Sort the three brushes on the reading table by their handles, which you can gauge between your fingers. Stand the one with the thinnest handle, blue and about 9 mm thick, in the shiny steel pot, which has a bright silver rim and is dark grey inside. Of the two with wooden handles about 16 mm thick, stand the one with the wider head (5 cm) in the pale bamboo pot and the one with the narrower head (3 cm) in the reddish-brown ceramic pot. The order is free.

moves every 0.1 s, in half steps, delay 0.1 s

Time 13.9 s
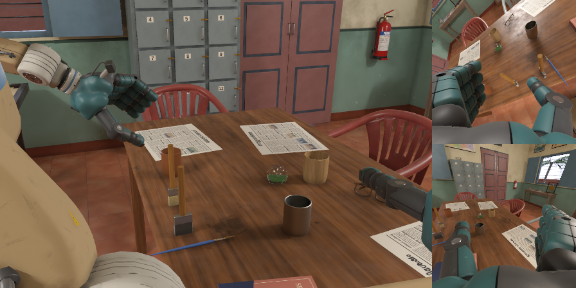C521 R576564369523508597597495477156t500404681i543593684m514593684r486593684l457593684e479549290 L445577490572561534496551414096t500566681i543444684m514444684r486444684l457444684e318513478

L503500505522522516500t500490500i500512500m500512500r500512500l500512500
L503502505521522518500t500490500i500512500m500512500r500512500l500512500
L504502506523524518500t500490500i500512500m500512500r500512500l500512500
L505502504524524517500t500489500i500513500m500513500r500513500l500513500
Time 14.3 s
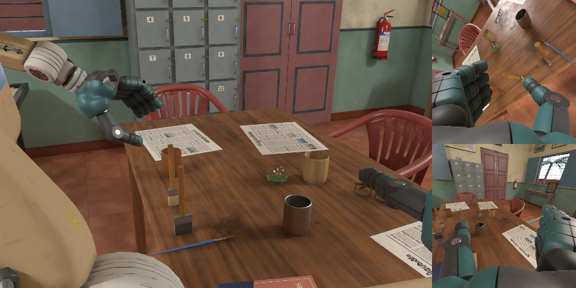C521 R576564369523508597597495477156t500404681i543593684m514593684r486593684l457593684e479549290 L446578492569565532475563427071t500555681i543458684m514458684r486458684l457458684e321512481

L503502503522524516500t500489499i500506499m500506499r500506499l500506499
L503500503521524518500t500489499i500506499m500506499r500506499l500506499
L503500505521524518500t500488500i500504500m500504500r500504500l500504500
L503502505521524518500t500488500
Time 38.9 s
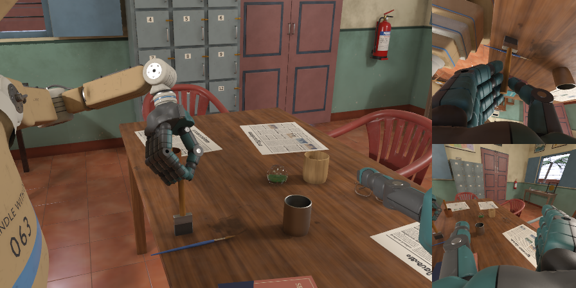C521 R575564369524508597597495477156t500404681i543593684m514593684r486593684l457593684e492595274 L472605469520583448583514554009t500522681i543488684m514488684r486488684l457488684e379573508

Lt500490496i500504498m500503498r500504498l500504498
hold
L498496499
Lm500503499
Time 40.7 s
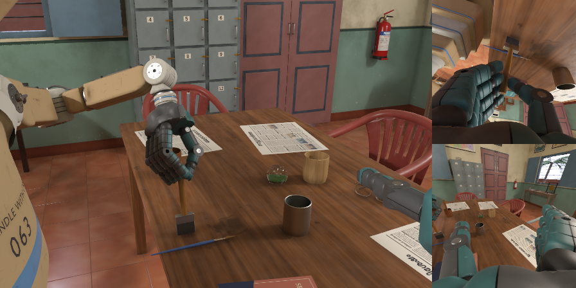C521 R575564369524508597597495477156t500404681i543593684m514593684r486593684l457593684e492595274 L472605469520583448583514554006t500521680i543488683m514488683r486488683l457488683e380573508

L500474500
L504452501502498501500
L507432504502496501500
L511414510502492501500
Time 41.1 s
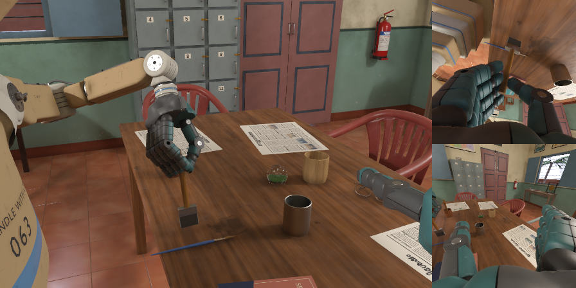C521 R575564369524508597597495477156t500404681i543593684m514593684r486593684l457593684e492595274 L474596470520584449582514556006t500520680i543488683m514488683r486488683l457488683e382567510

L518406515504488501500
L535416527506482500500
L555434538508476501500
L565462545508470501500
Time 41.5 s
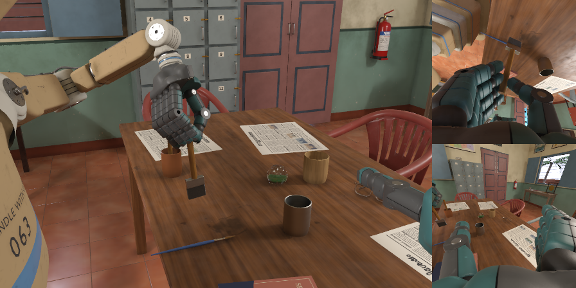C521 R575564369524508597597495477156t500404681i543593684m514593684r486593684l457593684e492595274 L482579477526586456574512567006t500520680i543488683m514488683r486488683l457488683e393563511

L570484549509466499500
L571496552509464499500
L571498552508462496500
L572500550508462494500
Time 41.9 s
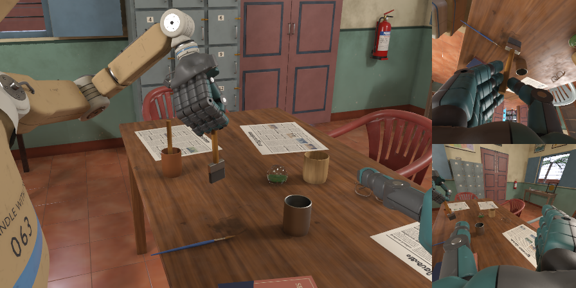C521 R575564369524508597597495477156t500404681i543593684m514593684r486593684l457593684e492595274 L500578490537588470551507586006t500520680i543488683m514488683r486488683l457488683e407568508

L572500550508464494500
L572500550506464494500
L571500552505464491500
L571500552506464489500
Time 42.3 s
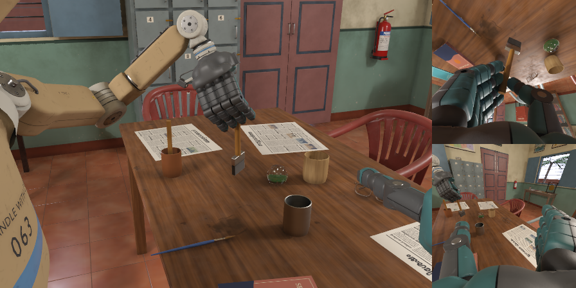C521 R576564369524508597597495477156t500404681i543593684m514593684r486593684l457593684e492595274 L514578500545587482531503595006t500520680i543488683m514488683r486488683l457488683e419571504

L571500552506464487500
L573500552505464487500
L571500552503464486500
L571500552501464485500
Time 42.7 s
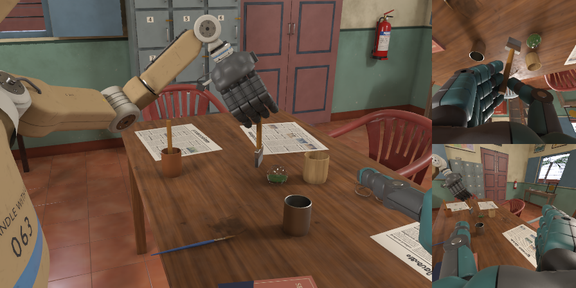C521 R575564369524508597597495477156t500404681i543593684m514593684r486593684l457593684e492595274 L530578512555583497505501600006t500520680i543488683m514488683r486488683l457488683e429572499

L571500552501466484500
L571500552502466482500
L570500549500466481500
L571502552499468478500
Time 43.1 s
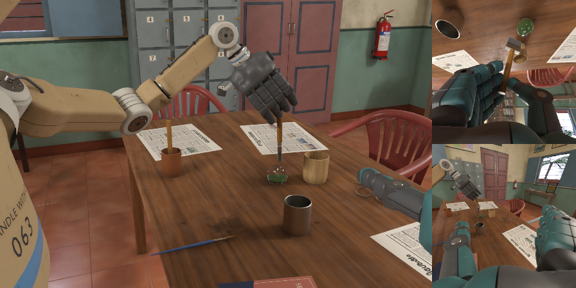C521 R575564369524508597597495477156t500404681i543593684m514593684r486593684l457593684e492595274 L546579524563577511480503598006t500520680i543488683m514488683r486488683l457488683e438572493

L571500552499470478500
L569500551499470478500
L565500545497472478500
L553502537498476480500
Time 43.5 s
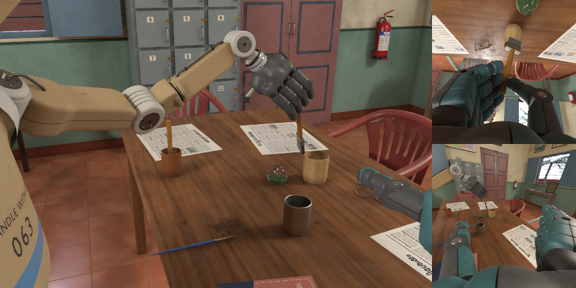C521 R575564369524508597597495477156t500404681i543593684m514593684r486593684l457593684e492595274 L562579536570568522461510592006t500520680i543488683m514488683r486488683l457488683e447568488

L535500527501482485500
L518498515501490490500
L507498504
hold
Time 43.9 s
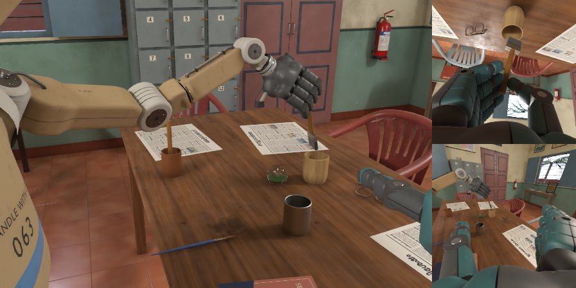C521 R575564369524508597597495477156t500404681i543593684m514593684r486593684l457593684e492595274 L568580540573563528455514588006t500520680i543488683m514488683r486488683l457488683e450566486

hold
hold
L495508503491504495500
L494522506484506490500
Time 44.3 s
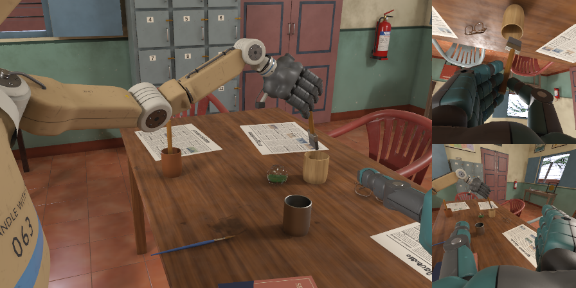C521 R575564369524508597597495477156t500404681i543593684m514593684r486593684l457593684e492595274 L568581540574562526456516588006t500520680i543488683m514488683r486488683l457488683e449566486

L494548511487504494500
L500574506
L504586501
L503582499
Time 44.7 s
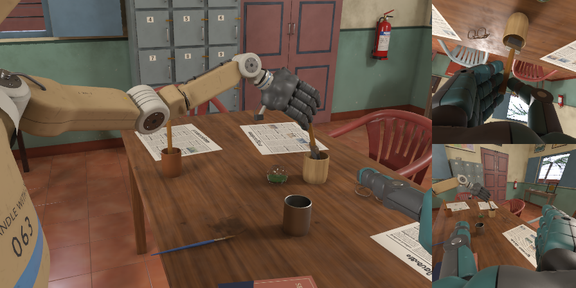C521 R575564369524508597597495477156t500404681i543593684m514593684r486593684l457593684e492595274 L569596542576562520458523588006t500520680i543488683m514488683r486488683l457488683e448570486

L500562500
L496540499
R497496497 L495518496
hold
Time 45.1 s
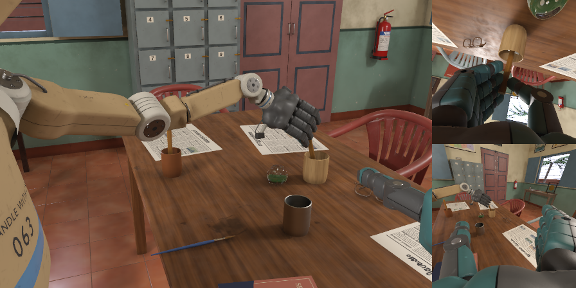C521 R575564369524508597597495477156t500404681i543593684m514593684r486593684l457593684e492595274 L570606543576562521458522588006t500520680i543488683m514488683r486488683l457488683e449573484

L495496496
hold
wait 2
Lt500496499i500502499m500502499r500502499l500502499
L493494496t500501500i500499500m500499500r500499500l500499500
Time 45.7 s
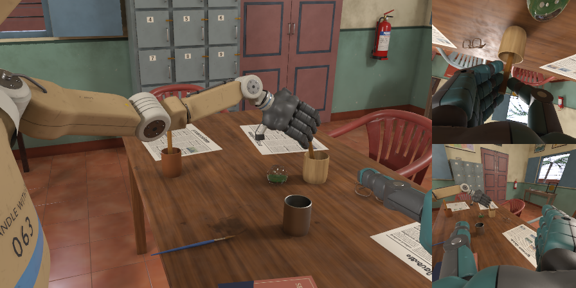C521 R575564369524508597597495477156t500404681i543593684m514593684r486593684l457593684e492595274 L570607543576562521458522588006t500520680i543488683m514488683r486488683l457488683e449573484

hold
Lt500502500i500498500m500498500r500498500l500498500
Lt500502500i500498500m500498500r500498500l500498500
Lt500503500i500497500m500497500r500497500l500497500
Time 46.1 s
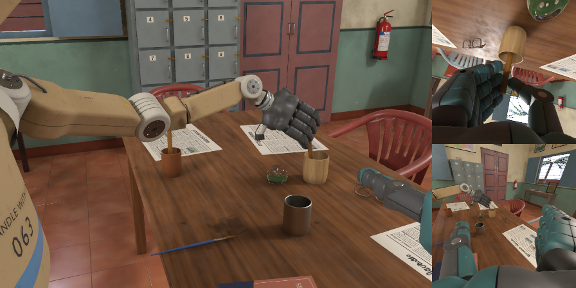C521 R575564369524508597597495477156t500404681i543593684m514593684r486593684l457593684e492595274 L570607543576562521458522588010t500522680i543486683m514486683r486486683l457486683e449573484

Lt500509500i500489500m500488500r500489500l500489500
Lt500514500i500485500m500484500r500485500l500485500
Lt500511500i500487500r500487500l500487500
Lt500506500i500492500m500492500r500492500l500492500
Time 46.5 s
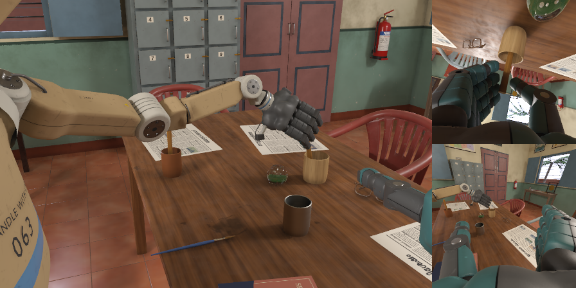C521 R575564369524508597597495477156t500404681i543593684m514593684r486593684l457593684e492595274 L570607543576562521458522588031t500531680i543474684m514474684r486474684l457474684e449573484

Lt500502500
hold
L493494496
hold
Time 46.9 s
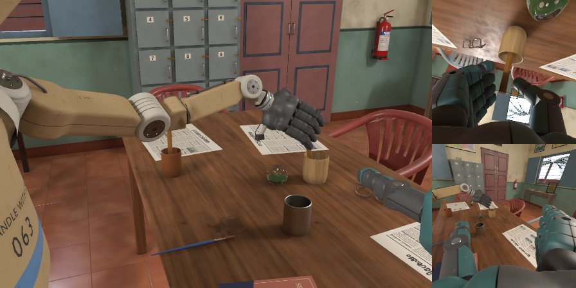C521 R575564369524508597597495477156t500404681i543593684m514593684r486593684l457593684e492595274 L570606543576562521458522588040t500534680i543469684m514469684r486469684l457469684e449573484

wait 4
L493494496
L491494495
hold
hold
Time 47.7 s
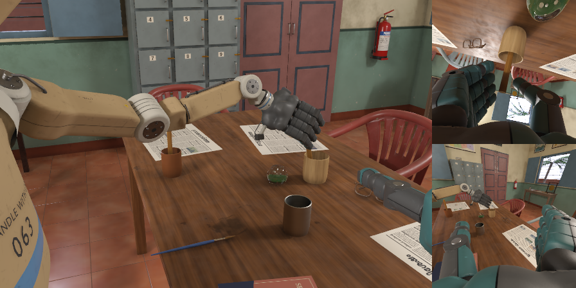C521 R575564369524508597597495477156t500404681i543593684m514593684r486593684l457593684e492595274 L569606543576561521458522588040t500534680i543469684m514469684r486469684l457469684e448574484

L495496496
L493492496
L484474492500502500500
L472452490
L460428486
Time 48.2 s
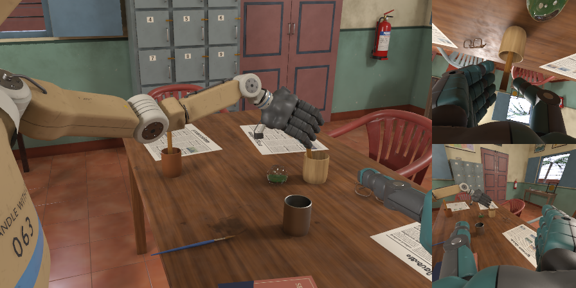C521 R576564369524508597597495477156t500404681i543593684m514593684r486593684l457593684e492595274 L568603542576562520458522588040t500534680i543469684m514469684r486469684l457469684e445575486

L448418478497502501500
L437440462493506508500
L428476444491508514500
L428508433489508520500
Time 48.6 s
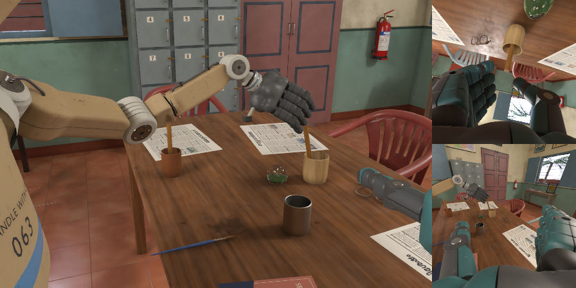C521 R575564369523508597597495477156t500404681i543593684m514593684r486593684l457593684e492595274 L556590536574565517459523589040t500534680i543469684m514469684r486469684l457469684e435579492

L429526429488510521500
L433534429487510521500
L431538428486510523500
L431536428487512521500
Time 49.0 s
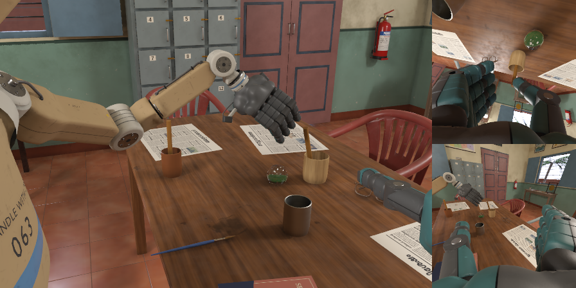C521 R575564369523508597597495477156t500404681i543593684m514593684r486593684l457593684e492595274 L541596521565576508461524589040t500534680i543469684m514469684r486469684l457469684e427585494

L431536428485512520500
L430538428484512522500
L431536428486512523500
L431536428487510521500
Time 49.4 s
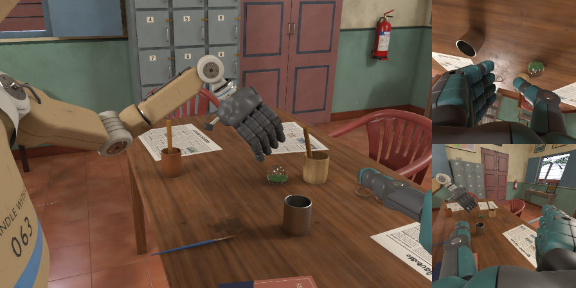C521 R575564369523508597597495477156t500404681i543593684m514593684r486593684l457593684e492595274 L526605505553585495465527589040t500534680i543469684m514469684r486469684l457469684e419590495

L431536428485510520500
L431538428485512520500
L433538429485512520500
L433542429483512520500
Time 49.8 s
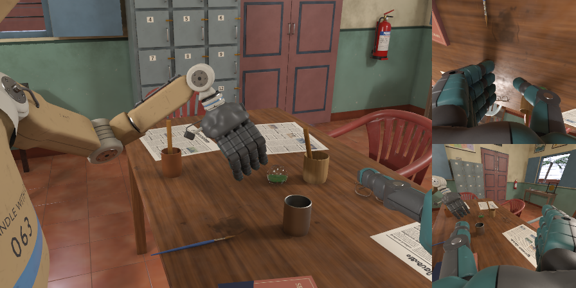C521 R575564369524508597597495477156t500404681i543593684m514593684r486593684l457593684e492595274 L512614490540590484467531589040t500534680i543469684m514469684r486469684l457469684e413596494

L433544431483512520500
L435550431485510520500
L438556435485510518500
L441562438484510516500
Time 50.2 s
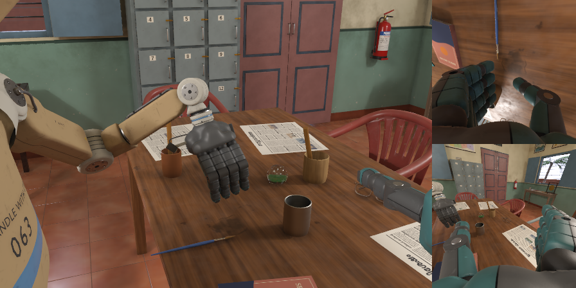C521 R575564369524508597597495477156t500404681i543593684m514593684r486593684l457593684e492595274 L498624475526592472469536588040t500534680i543469684m514469684r486469684l457469684e407604490

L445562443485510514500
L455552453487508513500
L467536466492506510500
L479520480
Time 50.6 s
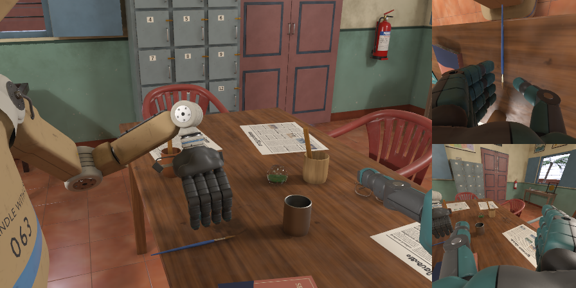C521 R575564369524508597597495477156t500404681i543593684m514593684r486593684l457593684e492595274 L487637463516591462471541586040t500534680i543469684m514469684r486469684l457469684e402612483

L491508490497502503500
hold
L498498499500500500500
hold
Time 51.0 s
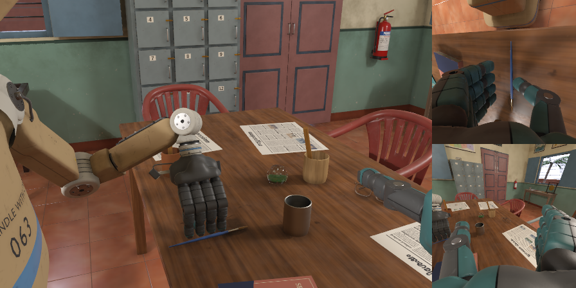C521 R576564369524508597597495477156t500404681i543593684m514593684r486593684l457593684e492595274 L486639461513591460471542586040t500534680i543469684m514469684r486469684l457469684e401613482

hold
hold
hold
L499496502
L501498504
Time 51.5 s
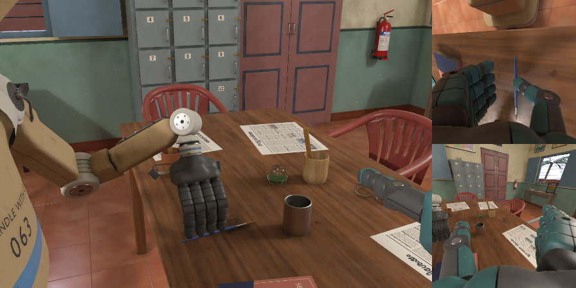C521 R575564369524508597597495477156t500404681i543593684m514593684r486593684l457593684e492595274 L486639462514591460471542586040t500534680i543469684m514469684r486469684l457469684e401613482

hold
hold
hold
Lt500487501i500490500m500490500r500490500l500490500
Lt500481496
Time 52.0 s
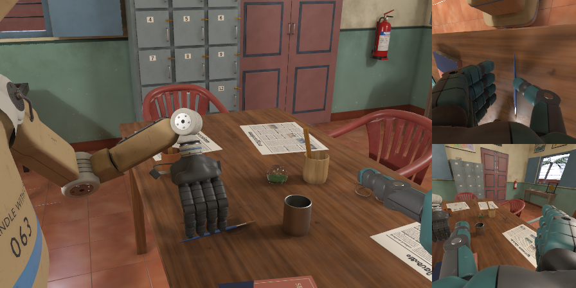C521 R575564369524508597597495477156t500404681i543593684m514593684r486593684l457593684e492595274 L486639462514591460471542586040t500533680i543467684m514467684r486467684l457467684e401613482

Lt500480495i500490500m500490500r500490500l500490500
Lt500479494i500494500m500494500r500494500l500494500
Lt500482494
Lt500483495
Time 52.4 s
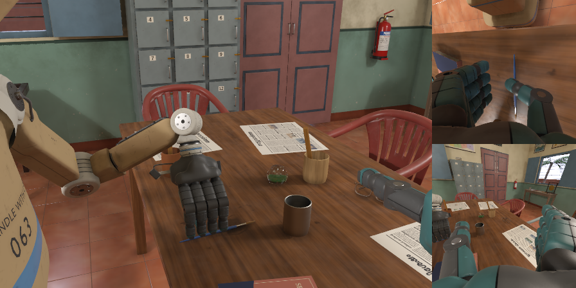C521 R575564369524508597597495477156t500404681i543593684m514593684r486593684l457593684e492595274 L486639462514591460471542586028t500511676i543457684m514457684r486457684l457457684e401613482

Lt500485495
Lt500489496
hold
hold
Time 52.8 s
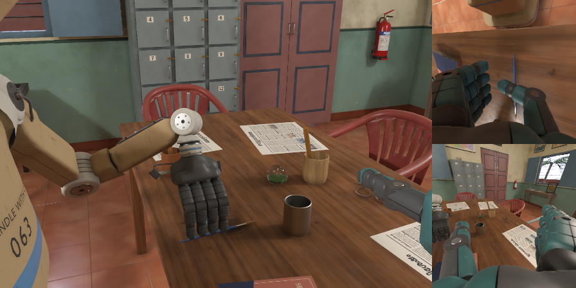C521 R575564369524508597597495477156t500404681i543593684m514593684r486593684l457593684e492595274 L486639462514591460471542586015t500497671i543456684m514456684r486456684l457456684e401613482

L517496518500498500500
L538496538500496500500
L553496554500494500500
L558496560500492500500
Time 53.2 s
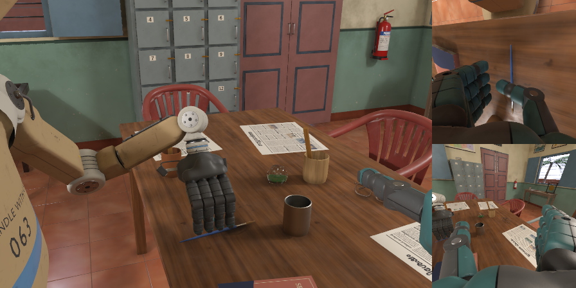C521 R576564369524508597597495477156t500404681i543593684m514593684r486593684l457593684e492595274 L493639469514591460469542585014t500496671i543456684m514456684r486456684l457456684e408610484

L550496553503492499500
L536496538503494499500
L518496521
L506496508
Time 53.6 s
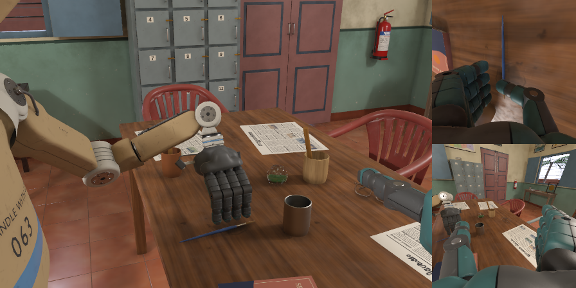C521 R576564369524508597597495477156t500404681i543593684m514593684r486593684l457593684e492595274 L502639478515591461465542584014t500496671i543456684m514456684r486456684l457456684e415606485

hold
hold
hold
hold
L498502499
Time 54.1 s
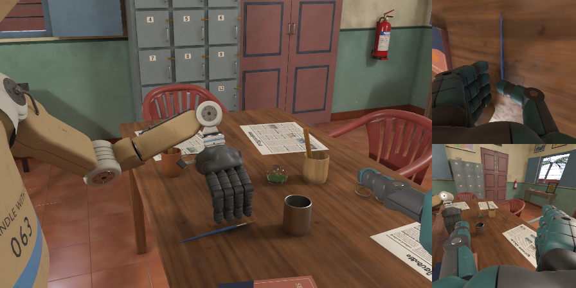C521 R575564369524508597597495477156t500404681i543593684m514593684r486593684l457593684e492595274 L502639478516591461465542584014t500496671i543456684m514456684r486456684l457456684e415606485

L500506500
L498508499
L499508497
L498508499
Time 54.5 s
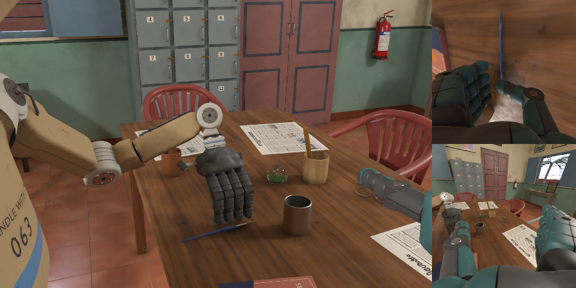C521 R576564369524508597597495477156t500404681i543593684m514593684r486593684l457593684e492595274 L502641478516591461465542584014t500496671i543456684m514456684r486456684l457456684e415607484

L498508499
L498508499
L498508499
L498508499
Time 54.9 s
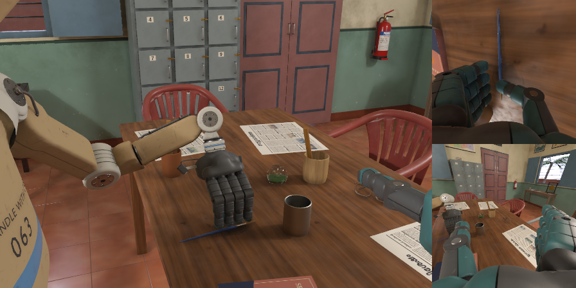C521 R575564369524508597597495477156t500404681i543593684m514593684r486593684l457593684e492595274 L502644478516591461465542584014t500496671i543456684m514456684r486456684l457456684e415607483

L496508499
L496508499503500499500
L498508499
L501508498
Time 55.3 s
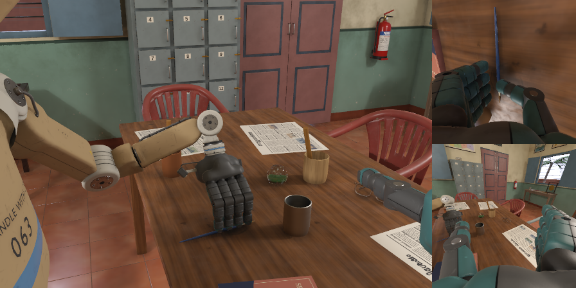C521 R575564369524508597597495477156t500404681i543593684m514593684r486593684l457593684e492595274 L502646478516591462465541584014t500496671i543456684m514456684r486456684l457456684e414609482

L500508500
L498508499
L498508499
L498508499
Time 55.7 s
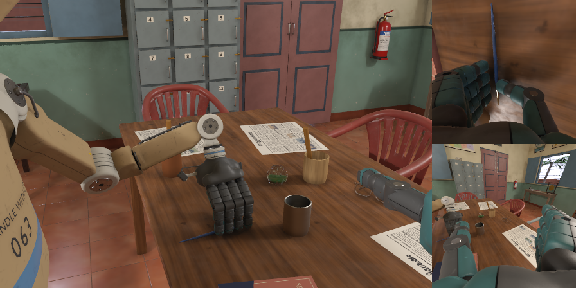C521 R576564369524508597597495477156t500404681i543593684m514593684r486593684l457593684e492595274 L502649478516591462465541584014t500496670i543456684m514456684r486456684l457456684e414610481

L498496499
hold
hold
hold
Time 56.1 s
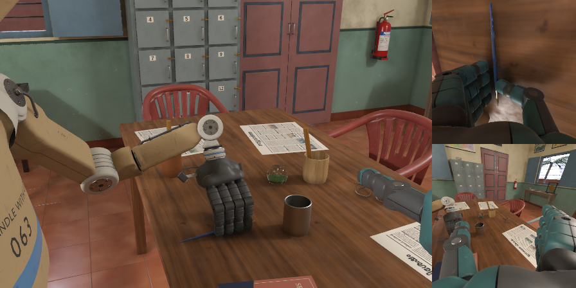C521 R576564369524508597597495477156t500404681i543593684m514593684r486593684l457593684e492595274 L502649478516591462465541584013t500495670i543456684m514456684r486456684l457456684e414610481

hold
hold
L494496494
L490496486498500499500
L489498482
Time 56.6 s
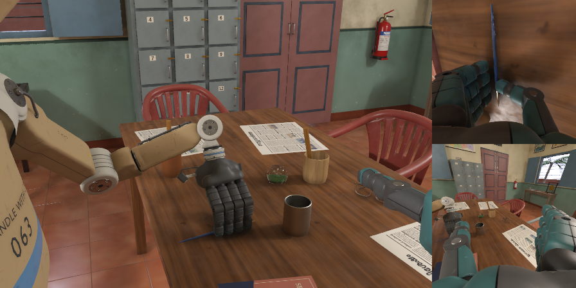C521 R576564369524508597597495477156t500404681i543593684m514593684r486593684l457593684e492595274 L502649477516591462466541584013t500495670i543456684m514456684r486456684l457456684e413610481

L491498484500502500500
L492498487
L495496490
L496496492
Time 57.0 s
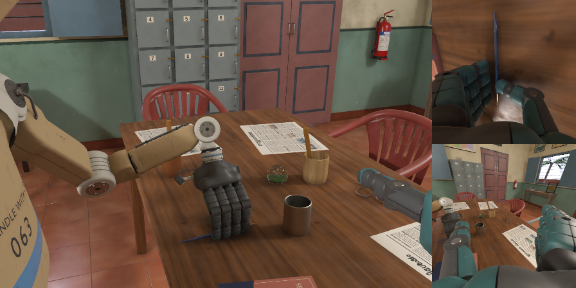C521 R575564369524508597597495477156t500404681i543593684m514593684r486593684l457593684e492595274 L500649474516591462466541585013t500495670i543456684m514456684r486456684l457456684e412612480

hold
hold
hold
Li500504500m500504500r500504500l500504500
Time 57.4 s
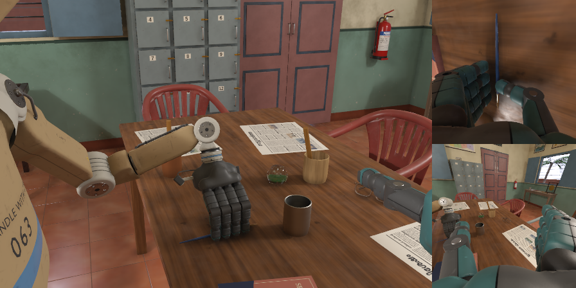C521 R575564369524508597597495477156t500404681i543593684m514593684r486593684l457593684e492595274 L500649473516591462466541585011t500495670i543458684m514458684r486458684l457458684e412612480

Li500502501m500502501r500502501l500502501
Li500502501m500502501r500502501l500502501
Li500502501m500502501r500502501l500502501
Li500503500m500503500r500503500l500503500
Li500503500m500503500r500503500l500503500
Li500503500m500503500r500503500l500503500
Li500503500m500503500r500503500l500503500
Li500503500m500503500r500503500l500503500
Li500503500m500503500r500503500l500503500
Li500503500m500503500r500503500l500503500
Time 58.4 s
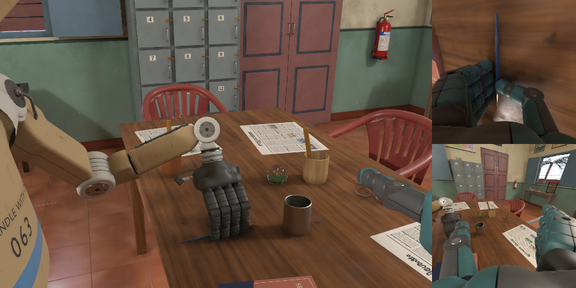C521 R575564369524508597597495477156t500404681i543593684m514593684r486593684l457593684e492595274 L500649474516591462466541585004t500495670i543465685m514465685r486465685l457465685e412612480

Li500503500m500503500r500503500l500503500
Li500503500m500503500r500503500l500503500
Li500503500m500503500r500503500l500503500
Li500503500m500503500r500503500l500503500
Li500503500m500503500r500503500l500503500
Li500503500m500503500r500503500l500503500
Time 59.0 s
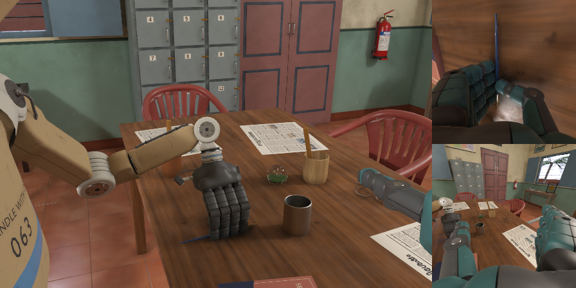C521 R575564369524508597597495477156t500404681i543593684m514593684r486593684l457593684e492595274 L500649473516591462466541585000t500495670i543470685m514470685r486470685l457470685e412612480

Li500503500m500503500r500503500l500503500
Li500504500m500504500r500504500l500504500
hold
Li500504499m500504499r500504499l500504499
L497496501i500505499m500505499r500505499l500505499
